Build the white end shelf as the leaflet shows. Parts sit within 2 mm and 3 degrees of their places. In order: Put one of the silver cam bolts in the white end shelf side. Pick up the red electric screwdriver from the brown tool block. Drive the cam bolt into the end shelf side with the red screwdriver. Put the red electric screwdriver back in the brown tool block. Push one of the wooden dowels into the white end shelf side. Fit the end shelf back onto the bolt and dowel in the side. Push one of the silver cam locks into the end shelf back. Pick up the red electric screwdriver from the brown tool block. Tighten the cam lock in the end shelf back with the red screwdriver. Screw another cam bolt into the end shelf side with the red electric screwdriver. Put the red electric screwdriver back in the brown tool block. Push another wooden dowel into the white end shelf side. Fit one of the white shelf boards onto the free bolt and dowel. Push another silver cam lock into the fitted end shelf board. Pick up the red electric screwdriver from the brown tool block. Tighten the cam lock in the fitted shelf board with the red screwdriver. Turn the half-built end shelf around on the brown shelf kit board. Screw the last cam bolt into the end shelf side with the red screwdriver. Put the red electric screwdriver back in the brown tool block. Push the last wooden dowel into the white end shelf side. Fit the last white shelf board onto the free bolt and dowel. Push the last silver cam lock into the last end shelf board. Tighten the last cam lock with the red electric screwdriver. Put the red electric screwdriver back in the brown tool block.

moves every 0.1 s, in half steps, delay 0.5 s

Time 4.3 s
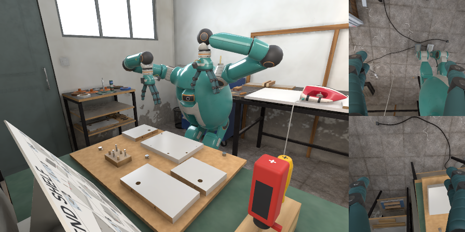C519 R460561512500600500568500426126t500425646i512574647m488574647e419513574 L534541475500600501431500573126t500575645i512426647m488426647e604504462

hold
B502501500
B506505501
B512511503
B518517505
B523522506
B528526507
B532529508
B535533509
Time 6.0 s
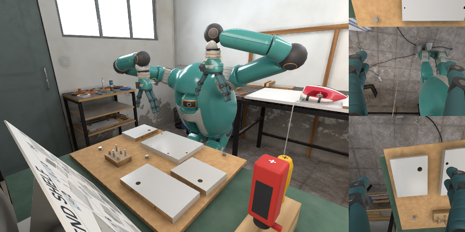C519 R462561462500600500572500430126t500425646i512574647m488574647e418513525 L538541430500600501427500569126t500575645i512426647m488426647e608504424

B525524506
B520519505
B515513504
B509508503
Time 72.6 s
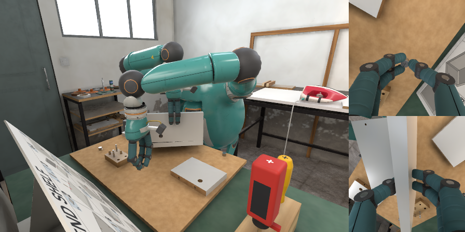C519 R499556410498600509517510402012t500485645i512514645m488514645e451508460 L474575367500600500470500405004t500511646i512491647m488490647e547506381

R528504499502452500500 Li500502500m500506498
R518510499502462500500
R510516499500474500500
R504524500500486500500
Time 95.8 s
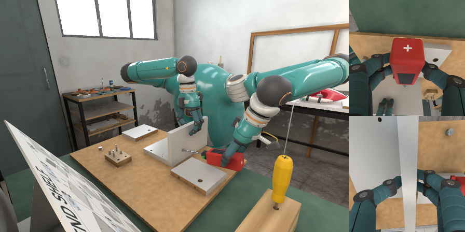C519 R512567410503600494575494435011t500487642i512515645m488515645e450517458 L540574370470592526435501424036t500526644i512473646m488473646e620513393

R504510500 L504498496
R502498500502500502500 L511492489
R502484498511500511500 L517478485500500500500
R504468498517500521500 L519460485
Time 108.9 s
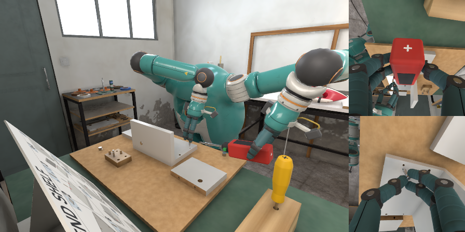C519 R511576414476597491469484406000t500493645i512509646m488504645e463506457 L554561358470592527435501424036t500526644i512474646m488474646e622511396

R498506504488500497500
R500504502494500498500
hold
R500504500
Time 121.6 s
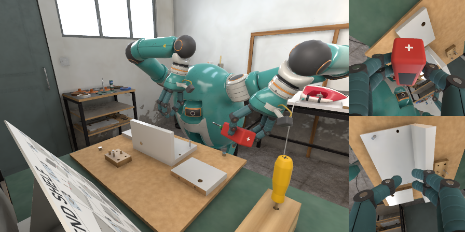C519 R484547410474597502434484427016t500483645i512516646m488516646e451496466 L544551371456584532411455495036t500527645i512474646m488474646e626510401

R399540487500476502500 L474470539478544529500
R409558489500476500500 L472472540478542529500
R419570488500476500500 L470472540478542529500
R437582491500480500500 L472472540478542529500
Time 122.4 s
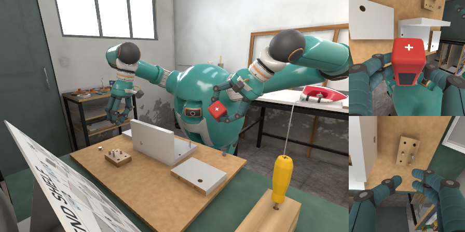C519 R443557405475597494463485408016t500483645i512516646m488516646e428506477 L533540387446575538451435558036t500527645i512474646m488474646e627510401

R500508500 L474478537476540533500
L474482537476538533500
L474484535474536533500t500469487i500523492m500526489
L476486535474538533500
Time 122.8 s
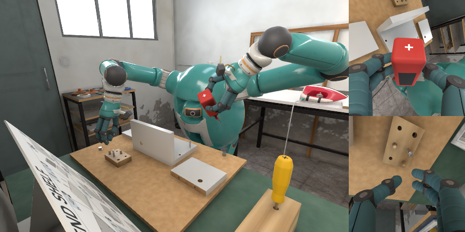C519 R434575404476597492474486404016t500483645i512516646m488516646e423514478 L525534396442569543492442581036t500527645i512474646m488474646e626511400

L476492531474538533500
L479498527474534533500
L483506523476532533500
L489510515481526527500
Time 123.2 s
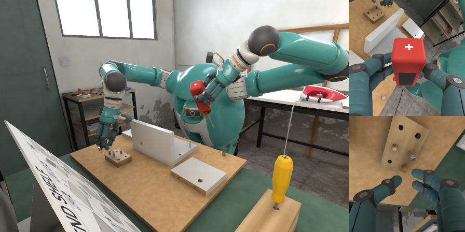C519 R434576403476597492475486404016t500483645i512516646m488516646e423515478 L520530405439563548529461588036t500527645i512474646m488475645e624511398

L494512506485518519500
L498508502493510510500
hold
L502500500500500500500
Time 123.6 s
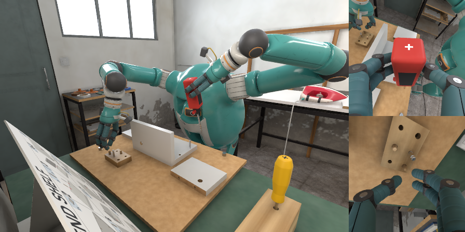C519 R434576403476597492475486404016t500483645i512516646m488516646e423515478 L515529410437558552555486582036t500527645i512474646m488475645e623511397

hold
L500500500
L500504500504500504500
L500510498508500508500
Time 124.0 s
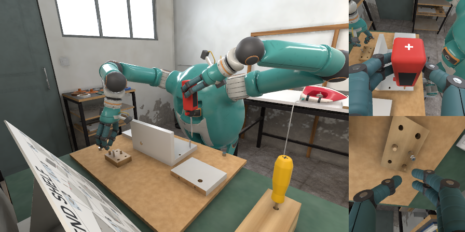C519 R434576403476597492475486404016t500483645i512516646m488516646e423515478 L514531412437555555566500576036t500527645i512474646m488475645e622511396

L502508498506500506500
hold
hold
hold
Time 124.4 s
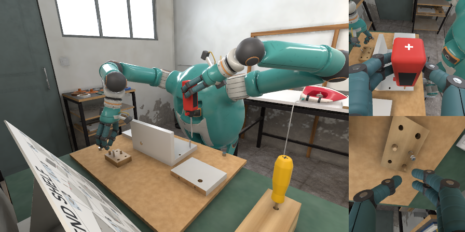C519 R434576403476597492475486404016t500483645i512516646m488516646e423515478 L514531412437555555565500576036t500527645i512474646m488475645e623511397

L500502500502500500500
L498506500
L498508500
L500508500
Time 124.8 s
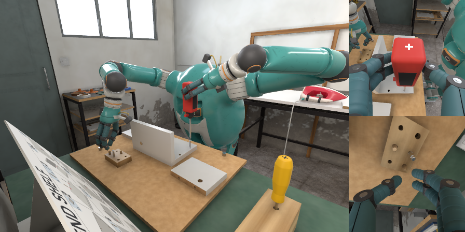C519 R434576404476597492475486404016t500483645i512516646m488516646e423515478 L514533412435550557565499576036t500527645i512474646m488475645e624511397

L502508500
L500510500
L500512500
R500502500 L500514500
L502518500
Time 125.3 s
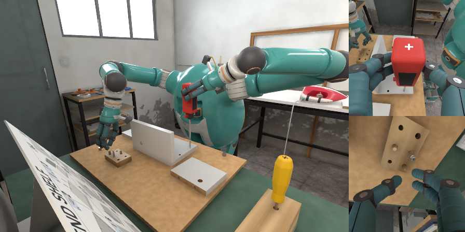C519 R434576403476597492475486404016t500483645i512516646m488516646e423515478 L514534412435550557565499576036t500527645i512474646m488475645e624511397

L502516500m500525491
hold
L500516500
hold
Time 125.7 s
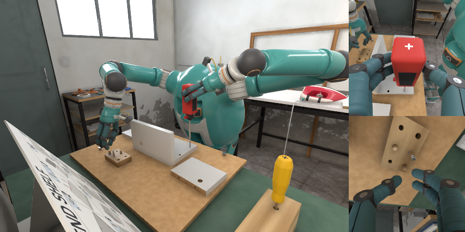C519 R434576404476597492475485404016t500483645i512516646m488516646e423515478 L514535412434550557565499576036t500527645i512474646m488475645e624511397

hold
L500516502
hold
hold
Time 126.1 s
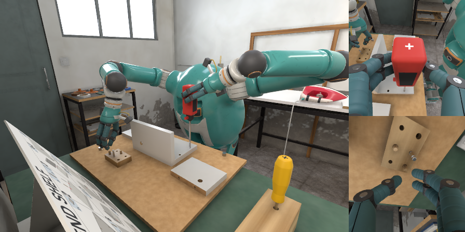C519 R434576404476597492475486404016t500483645i512516646m488516646e423515478 L514536412434549557565499576035t500527645i512474646m488475645e624511398

L500516500
hold
hold
Lt500468486i500524492m500523493
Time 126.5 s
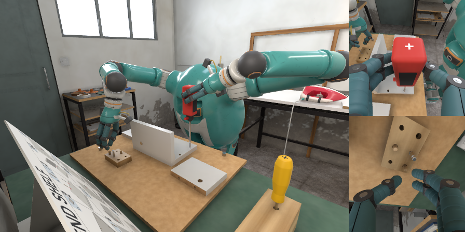C519 R434576404476597492475486404016t500483645i512516646m488516646e423515478 L514536412434549557565499576035t500527645i512474646m488475645e624511398

L500516502
hold
hold
hold
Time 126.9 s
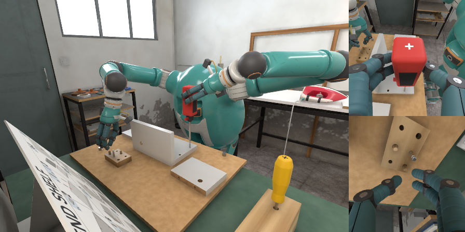C519 R434576404476597492475485404016t500483645i512516646m488516646e423515478 L514536411434549557564499576035t500527645i512474646m488475645e624511398

L500516500
hold
L500516502
hold
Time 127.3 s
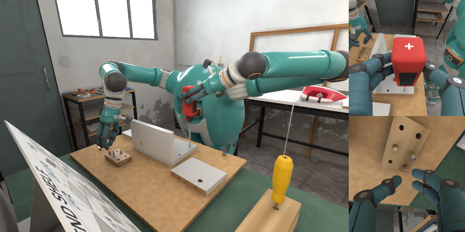C519 R434576404476597492475485404016t500483645i512516646m488516646e423515478 L514537411434549556564499577036t500527645i512474646m488475645e624511398

L500516502
hold
L500518502
hold
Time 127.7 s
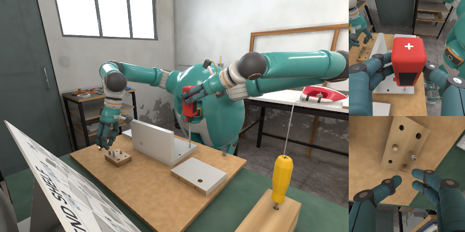C519 R434576404476597492475485404016t500483645i512516646m488516646e423515478 L514537411434549556564499577036t500527645i512474646m488475645e624511398

hold
L500518500
hold
L500518502
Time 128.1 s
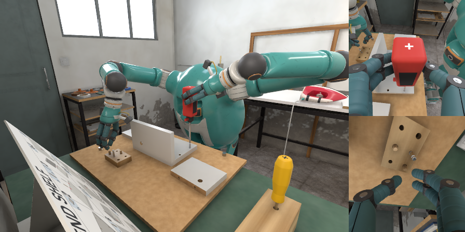C519 R434576404476597492475485404016t500483645i512516646m488516646e423515478 L514537411434549556564499577036t500527645i512474646m488475645e625511398

hold
L500518502
hold
hold
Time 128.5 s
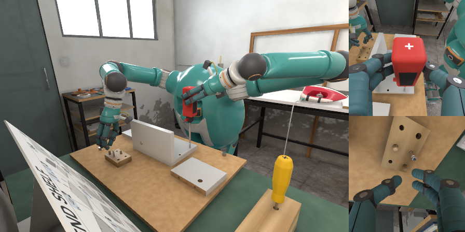C519 R434576404476597492475485404016t500483645i512516646m488516646e423515478 L514537411433549556564499577036t500527645i512474646m488475645e625511398

L500518502
L500512502500504498500
L500502502
L500490500498500500500
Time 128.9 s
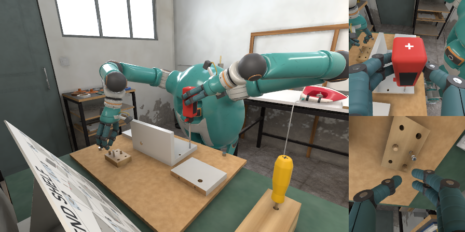C519 R434576404476597492475485404016t500483645i512516646m488516646e423515478 L514538411433549556564499577036t500527645i512474646m488475645e625511398

L500478498498496500500
L507466484500486500500
L516464457500472500500m500525491
L522466431500462502500e534504538
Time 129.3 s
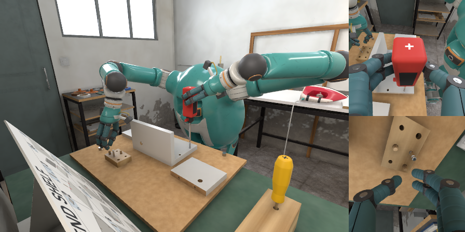C519 R434576404476597492475486404016t500483645i512516646m488516646e423515478 L514537411433549556564498577036t500527645i512475646m488475645e625511398

L525472413500460500500
L527476404500460500500
L529480400500462500500
L529484400500464500500
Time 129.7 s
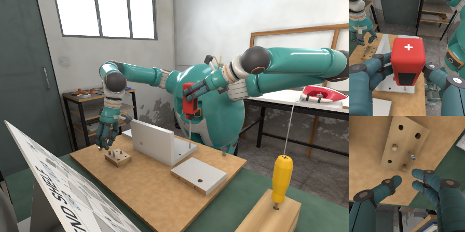C519 R434576404476597492475485404016t500483645i512516646m488516646e423515478 L515531407428550548555499584036t500527645i512474646m488474646e628511402

L527486400500464500500
L527488400500462500500
L527488400500464500500
L527490400498464500500
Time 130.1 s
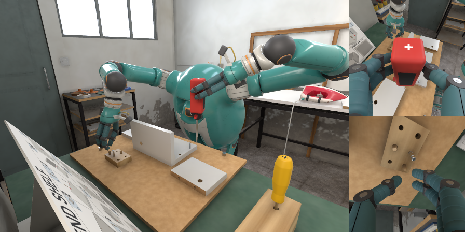C519 R434576404476597492475485404016t500483645i512516646m488516646e423515478 L521526386417550525528499596036t500527645i512474646m488474646e633511408

L527494400498464500500
L527494400500464500500
L525496401500464500500
L525500401500462500500
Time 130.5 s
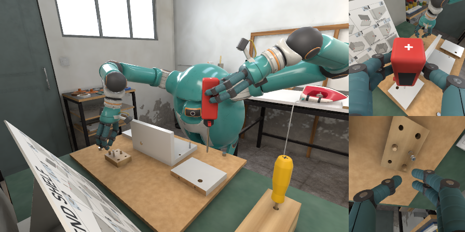C519 R434576404476597492475485404016t500483645i512516646m488516646e423515478 L527524364413550502501499600036t500527645i512474646m488474646e634510410

L525504401498460500500
L527510402498460498500e485504479
L525516409500458498500
L518522425500460500500
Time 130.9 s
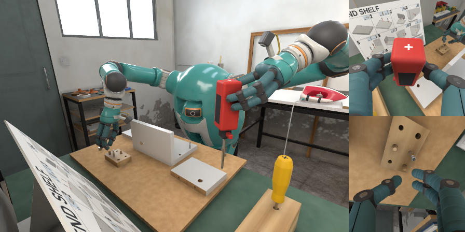C519 R434576404476597492475486404016t500483645i512516646m488516646e423515478 L533523342416550479475499597036t500527645i512474646m488474646e632509408

L511528451498468500500
L507522478498478500500
L504510494
hold
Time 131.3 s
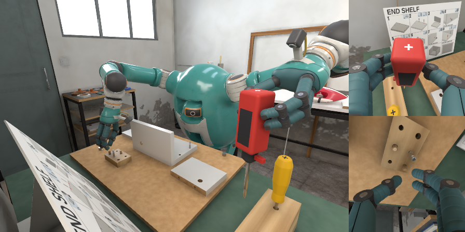C519 R434576403476597492475486404016t500483645i512516646m488516646e423515478 L539525320427551455448500585036t500527645i512474646m488474646e628509403

hold
hold
hold
L498512504500494500500
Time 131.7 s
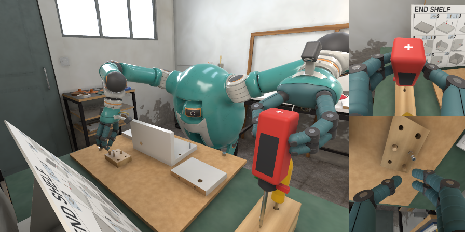C519 R434576404476597492475486404016t500483645i512516646m488516646e423515478 L541530313435550443434501575036t500527645i512474646m488474646e627508403

L498524504502488500500
L498530504502490498500
L500532502
L500538500
L500548500
L500550502
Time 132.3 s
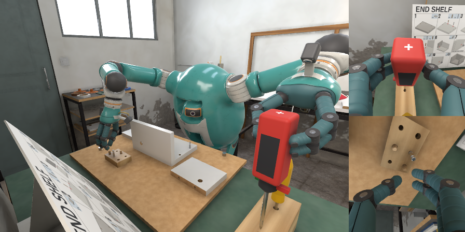C519 R434576403476597492475486404016t500483645i512516646m488516646e423515478 L541532313437551441432501573036t500527645i512474646m488474646e627508403

L500546502
L500536500
L500526500
L500514502
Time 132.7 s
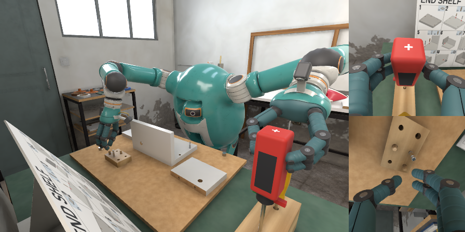C519 R434576404476597492475486404016t500483645i512516646m488516646e423515478 L541541313439551439430501571036t500527645i512474646m488474646e627508403

hold
hold
hold
L500500500t500476491i500519494m500520494
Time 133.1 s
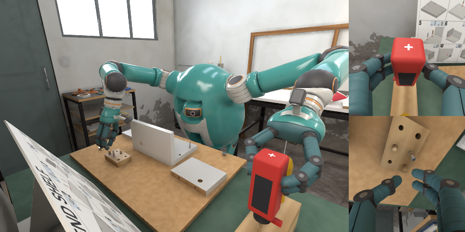C519 R434576404476597492475486404016t500483645i512516646m488516646e423515478 L541549314439551439430501571036t500527645i512474646m488474646e627508403

Lt500492498i500507499m500507499
Lt500501500i500499500m500499500
L500500500t500502500i500498500m500498500
Lt500503500i500497500m500497500
Lt500503500i500496500m500496500
Lt500510500i500490500m500490500
hold
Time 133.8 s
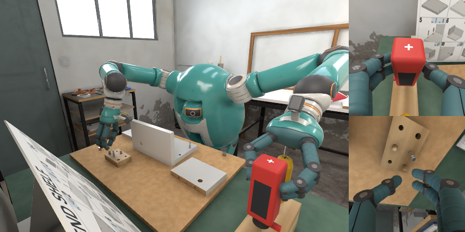C519 R434576404476597492475486404016t500483645i512516646m488516646e423515478 L541550314439551439430501571039t500529645i512473646m488473646e627508403

Li500493500
Lm500497500
hold
hold
R500512500t500501500
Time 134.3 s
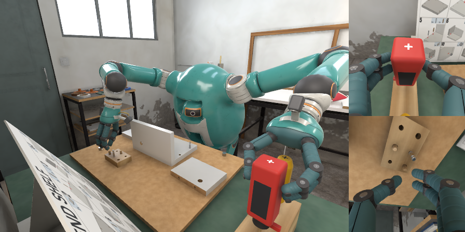C519 R434576404476597492475486404016t500483645i512516646m488516646e423515478 L541550314439551439430501571053t500535645i512466647m488466646e627508403

R498522500498498500500t500504499i500497499m500497499
R498526500t500501500i500500501m500500501
R498522500t500504498i500497499m500497499
R502514500t500499500i500500501m500500501
Rt500499501
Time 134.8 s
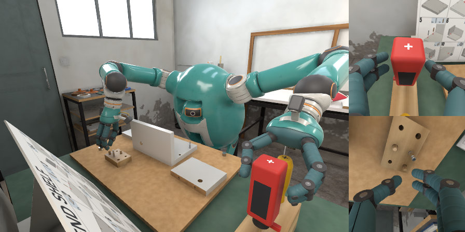C519 R434577404476597492475485404016t500483645i512516646m488516646e423515478 L541550314439551439430501571061t500540645i512461646m488462646e627508403

hold
hold
R498502500t500504500i500495499m500495499
Rt500505500i500494500m500494500
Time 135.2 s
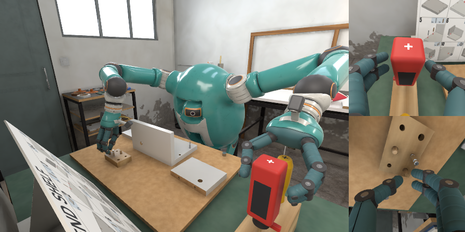C519 R434581404476597491475485404011t500486644i512514646m488515646e422518478 L541550314439551439430501571061t500540645i512461646m488462646e627508403

Rt500505500i500494500m500494500
R500500500t500505500i500495500m500495500
Rt500505500i500494500m500494500
Rt500502499i500498499m500498499
Rt500504497i500495497m500497498
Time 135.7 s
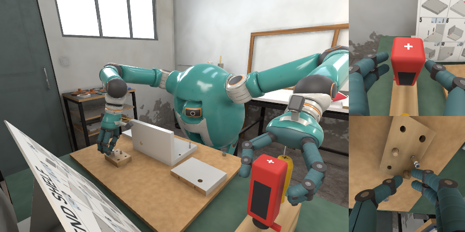C519 R434582404476597491476485404007t500487646i512512647m488512647e422518478 L541550314439551439430501571061t500540645i512461646m488462646e627508403

Rt500505497m500498498
Ri500494498m500497499
Ri500494498
hold
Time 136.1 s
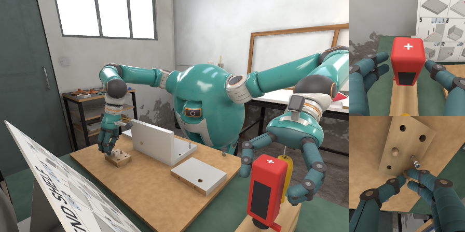C519 R434582404476597491475485404000t500491646i512509648m488507647e422518478 L541550314439551439430501571061t500540645i512461646m488462646e627508403

L500496500t500504500i500496500m500496500
R500498500 L500476500t500513500i500487500m500487500
R500494500 L500452500t500520500i500480500m500480500
R500486500 L500430500t500525500i500475500m500477500
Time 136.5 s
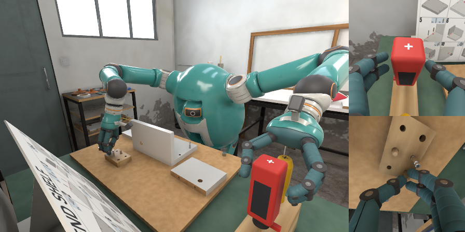C519 R434582404476597491475485404000t500492645i512509647m488504645e422518478 L541550314439551439430501571061t500540645i512461646m488462646e627508403

R500480500 L500416500t500519500i500481500m500481500
R500476500 L500412504500508494500m500488500
R498470502 L497418510499518486500t500505500
R495460510502496500500 L491444524501530476500t500502500i500499500
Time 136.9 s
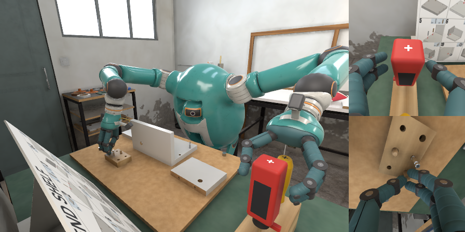C519 R434581403476597491476485404000t500492645i512509647m488503645e422518478 L541545314439551439430501571084t500551645i512450647m488450647e627507403

R491450519500492500500 L488474541500538468500
R494434530500486500500e488460535 L485498553500542464500e489504489
R502420538500480500500 L483516557500544464500t500499500e483510477
R522414541500472500500 L483530561500544464500
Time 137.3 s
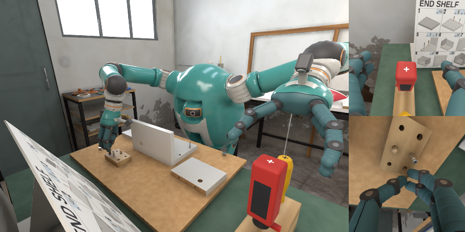C519 R434576404476597491475485404000t500492645i512509647m488503645e422516479 L541527315438554443434504575122t500570645i512431647m488431647e626508402

R542420538500466500500 L479536563500544464500
R564434531500462502500 L479548563500542464500
R579452524502460502500 L479552565500542464500
R593472515502458500500 L479558565502544464500
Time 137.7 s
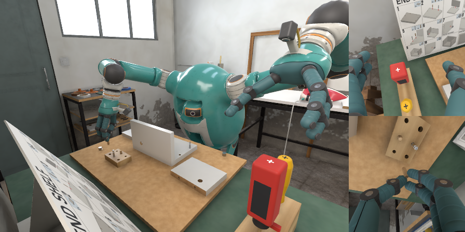C519 R433562410477597488485484402000t500492645i512509647m488503645e420508486 L538526325440570462462517591123t500571645i512431647m488431647e623509397

R599486509500458498500e519484485 L477562565502544464500
R600500501500458498500 L477570565500542464500
R600512493500460500500 L479574565500542464500
R595524487500462500500 L481580561500542464500
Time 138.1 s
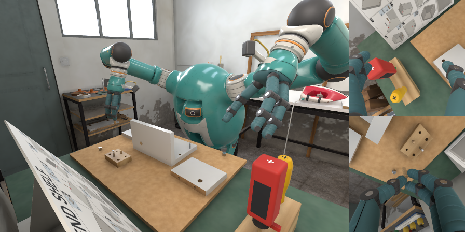C519 R446548416480596482513485402000t500492645i512509647m488503645e420501490 L534535340451585480498522598122t500570645i512431647m488431647e619511393

R593534483500464500500 L481586557500542466500
R587544477500466500500 L483590549500540468500e452526468
R583550474500470498500t500504499i500493497 L486588539500536470500e450526471
R574560468500472498500e539528452 L489572525501526478500e457524476
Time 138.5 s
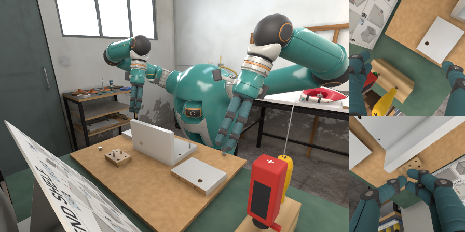C519 R465547417486596477539484409000t500492645i512509647m488503645e425499484 L530548353468595492531518593122t500570645i512431647m488431647e612515387

R564566463500474500500e540534454 L493554512501518486500e475518485
R554570459500476500500e538540456 L498528504
R542572460500480500500 L500510502500502498500
R526558467498486498500 L500500500
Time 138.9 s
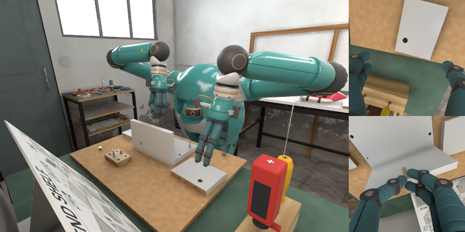C519 R485555412491596475561485422000t500492645i512509647m488503645e433503473 L527567364492600499561506579122t500570645i512431647m488431647e602520380

R515544477498492498500
R507520488 L500498500500500500500
L500498500
R500500500500500500500
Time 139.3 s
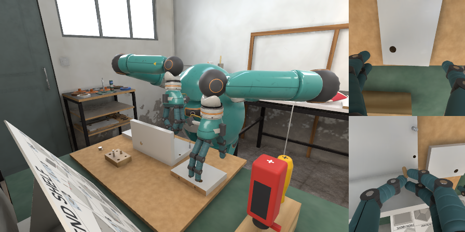C519 R498569404496597474575486435000t500492645i512508647m488503645e442511464 L526576367501600500569500572122t500570645i512431647m488431647e599522378

hold
hold
R500506500500500496500
R500510500500500494500
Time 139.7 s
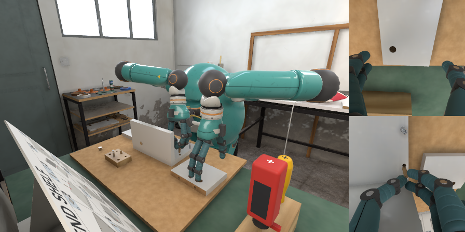C519 R501577400498596473578485439000t500492645i512508647m488503645e444516462 L526576367501600500569499572122t500570645i512431647m488431647e598522378

hold
R498502500
R500504500
R500508500
R500508502
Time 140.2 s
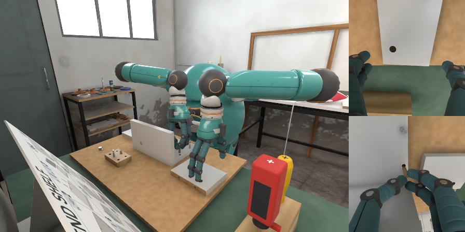C519 R501577400500596473577483439000t500492645i512508647m488503645e442517462 L526576367501600500569499572122t500570645i512431647m488431647e598522378

hold
R500500500
hold
Rt500503499i500495498
